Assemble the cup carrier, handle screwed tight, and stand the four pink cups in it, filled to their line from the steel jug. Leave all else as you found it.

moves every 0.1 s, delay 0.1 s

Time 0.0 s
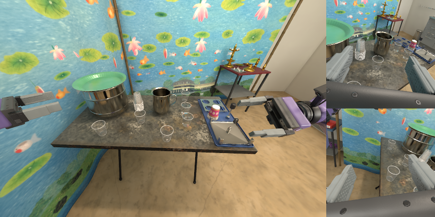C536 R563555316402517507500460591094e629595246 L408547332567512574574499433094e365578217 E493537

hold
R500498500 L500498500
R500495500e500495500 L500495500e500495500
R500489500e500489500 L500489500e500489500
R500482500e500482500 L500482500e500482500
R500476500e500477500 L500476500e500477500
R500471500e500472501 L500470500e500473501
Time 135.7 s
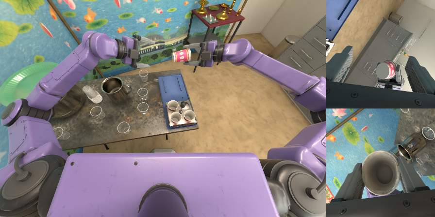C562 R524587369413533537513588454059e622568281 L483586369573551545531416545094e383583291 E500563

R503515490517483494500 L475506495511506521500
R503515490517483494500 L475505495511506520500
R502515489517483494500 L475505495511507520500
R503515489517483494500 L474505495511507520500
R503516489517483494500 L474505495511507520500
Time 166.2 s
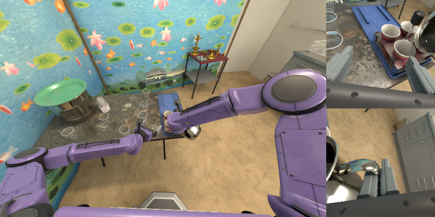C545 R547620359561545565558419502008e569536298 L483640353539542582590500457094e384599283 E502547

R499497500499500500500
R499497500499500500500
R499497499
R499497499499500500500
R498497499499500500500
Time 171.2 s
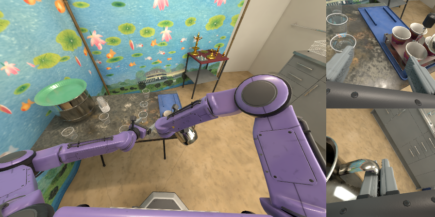C545 R545622344582539543554422468008e555540301 L475640357538542582590500457094e379596279 E502547

hold
hold
hold
hold
hold
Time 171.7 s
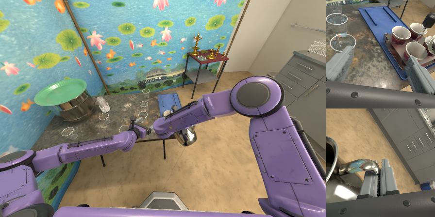C545 R544623343583538540553423465008e554541301 L475641357539542582590500457094e379596279 E502547

R499497499
hold
hold
hold
hold
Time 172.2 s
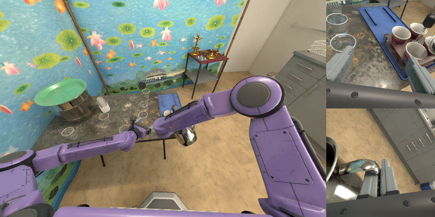C545 R544622343583538540553423465008e554541301 L475641357539542582590500457094e379596279 E502547

R499498499
hold
hold
hold
hold
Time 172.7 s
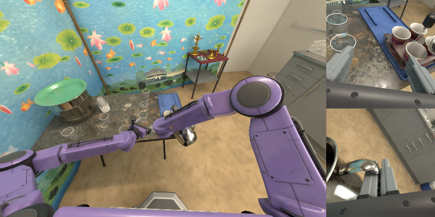C545 R544622343583538540553423465008e554541301 L475641357539542582590500457094e379596279 E502547

R496492502498501497500
R493487505495501493500
R491483507493500491500
R490484507493500492500
R492487506494500494500
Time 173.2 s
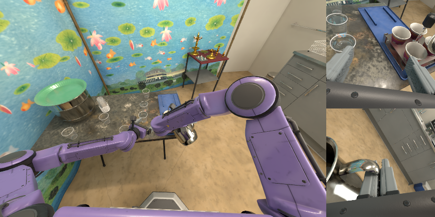C545 R543620344586535537547418468008e549540300 L474641357538542582590500457094e379596279 E502547

R494490505495500496500
R496493503
R497494502498499498500
R498495501
R498496501498500498500
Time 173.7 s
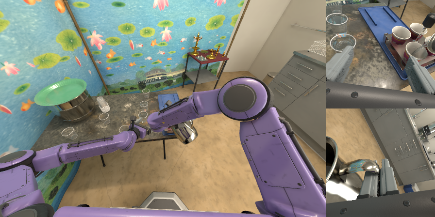C545 R540616347588532535542413474008e545540299 L475641357538542582590500457094e379596279 E502547

hold
R498497500
R499497500499500500500
hold
R499497499499500499500
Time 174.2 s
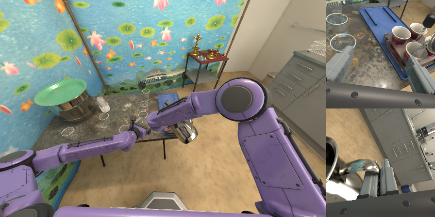C545 R540615347589530535540411476008e544540299 L475641357539542582590500457094e379596279 E502547

R499497499
R498497500499500499500
hold
R499497500
hold
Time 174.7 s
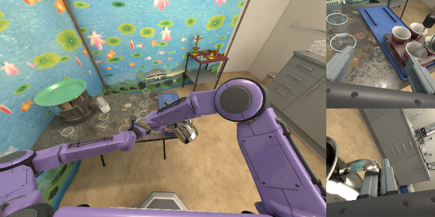C545 R539615347589530534539411477008e543540299 L475641357538542582590500457094e379596279 E502547

R502501497502500502500
R505505494504500504500
R507509491506500506500
R507509491506500506500
R505506493505500505500
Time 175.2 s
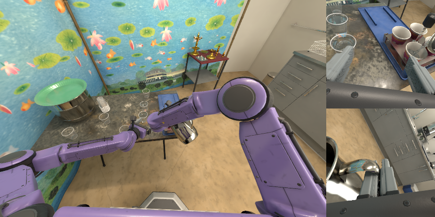C545 R541617346588532536542413474008e545540299 L475641357539542582590500457094e379596279 E502547

hold
hold
hold
hold
hold
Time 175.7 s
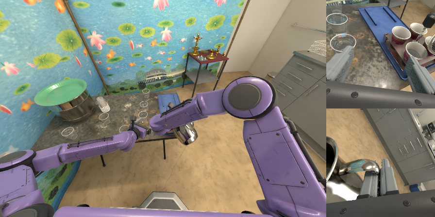C545 R542619345587534537545416470008e548540300 L475641357539542582590500457094e379596279 E502547

hold
hold
hold
hold
hold
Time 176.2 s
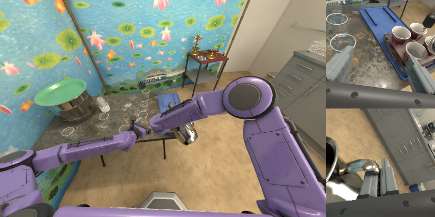C545 R542619345587534537545416470008e548540300 L475641357539542582590500457094e379596279 E502547

hold
hold
hold
hold
hold
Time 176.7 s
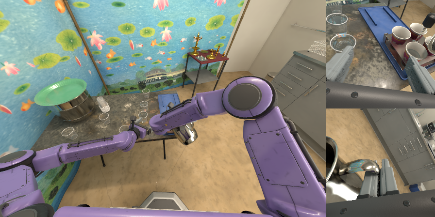C545 R542618345587534537545416470008e548540300 L475641357539542582590500457094e379596279 E502547

hold
hold
hold
hold
hold
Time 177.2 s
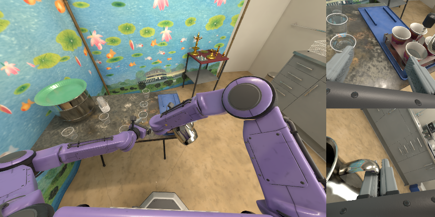C545 R542618345587534537545416470008e548540300 L475641357539542582590500457094e379596279 E502547

hold
hold
hold
hold
hold
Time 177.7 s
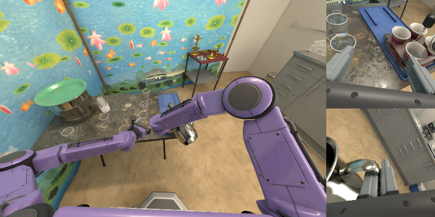C545 R542618345587534537545416470008e548540300 L475641357539542582590500457094e379596279 E502547

hold
hold
hold
hold
hold
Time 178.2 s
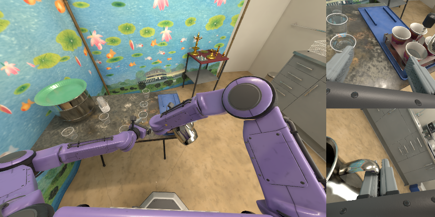C545 R542618345587534537545416470008e548540300 L475641357539542582590500457094e379596279 E502547

hold
hold
hold
hold
hold
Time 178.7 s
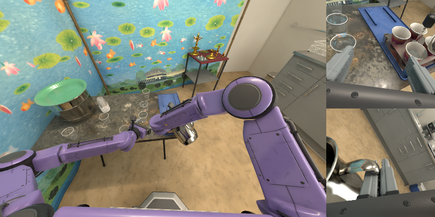C545 R542618345587534537545416470008e548540300 L475641357539542582590500457094e379596279 E502547

hold
hold
hold
R497494502498500498500
R495490505495500496500
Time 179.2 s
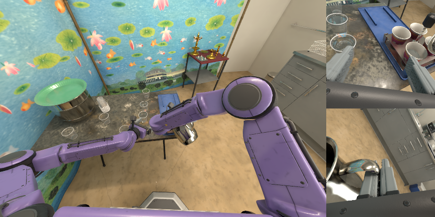C545 R542618345587534537545416470008e548540300 L475641357539542582590500457094e379596279 E502547

R493489506494500495500
R494490505495500496500
R495493503497500497500
R497495502498500498500
R498496501
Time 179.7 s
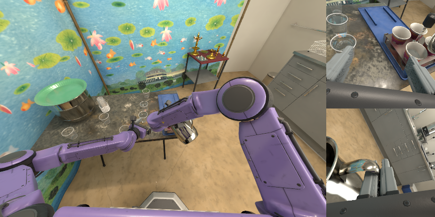C545 R540616347589531535540412476008e544540299 L475641357539542582590500457094e379596279 E502547

R499497500499500499500
R499497500499500499500
hold
R499497500
R499497500499500500500
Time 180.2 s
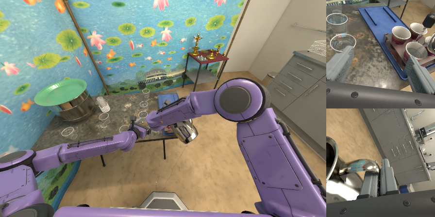C545 R540615348589530534538411477008e543540299 L475641357539542582590500457094e379596279 E502547

hold
R499498499
R502502497502500502500
R504505494505500504500
R506508492506500506500
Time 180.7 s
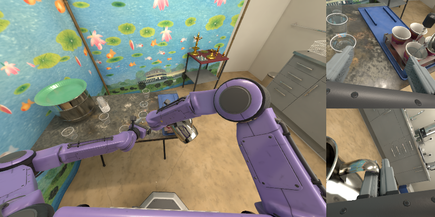C545 R539615348589530534539411477008e543540299 L475641357539542582590500457094e379596279 E502547

R506508491506500506500
R505505494
hold
R500499498
hold
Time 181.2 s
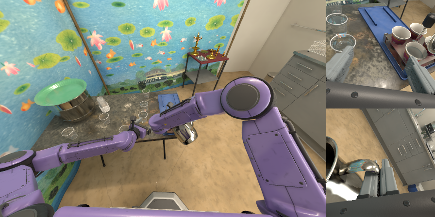C545 R542618345587533537544415471008e547540300 L474640357539542582590500457094e379596279 E502547

R499498499500500501500
R500498499
R500498499
hold
hold
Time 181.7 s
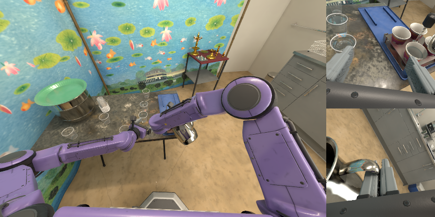C545 R542618345587534536545415471008e548540300 L475640357539542582590500457094e379596279 E502547

hold
hold
hold
hold
hold
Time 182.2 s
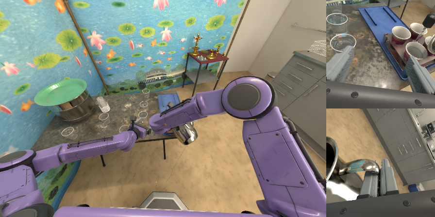C545 R542618345587534537545415471008e548540300 L475641357539542582590500457094e379596279 E502547

hold
hold
R511499505501493500500
R523499510501485500500
R532499515501479500500
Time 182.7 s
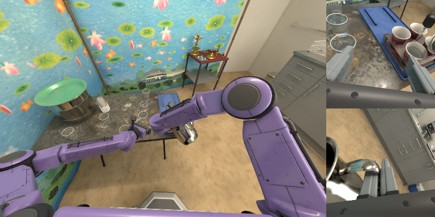C545 R542618346586533538545415472008e548540300 L475641357539542582590500457094e379596279 E502547

R535500517501478501500
R533500520501478501500
R531501523501478500500
R527501527500477500500
R526502530500477500500
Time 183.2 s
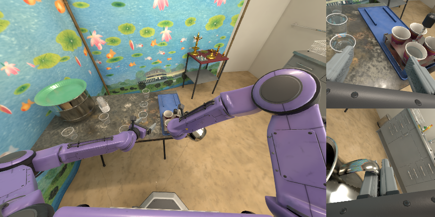C545 R555619354570532563552416485008e565535298 L474640357539542582590500457094e379596279 E502547

R524502533500477500500
R522503535500478499500
R518503535500479499500
R514503533500481499500
R510502527500485500500
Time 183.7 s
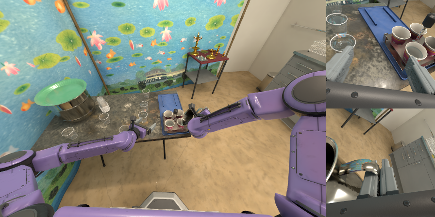C545 R565621367547532583554416501008e581535295 L474640357539542582590500457094e379596279 E502547

R506500520500489499500
R498494511500494495500
R492488505500497491500
R488485501500499490500
R488487499501500491500
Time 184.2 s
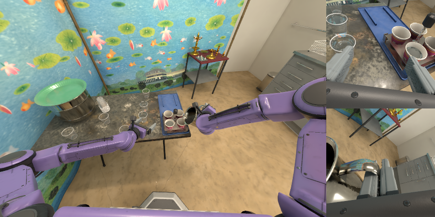C545 R567621375535530589549414510008e585537294 L474640357538543582590500457094e379596279 E502547

R492490499501500494500
R494494499500500496500
R496495499500500497500
R497496499
R497496499500500498500
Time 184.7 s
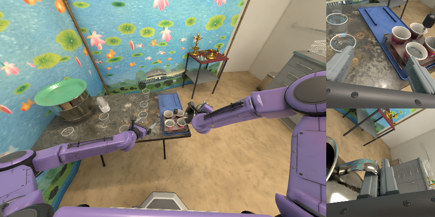C545 R564618376537526589541409509008e580535295 L474641357538542582590500457094e379596279 E502547

R498496499500500498500
R498497499500500498500
R499497499
R499497499500500499500
R499497498500500499500
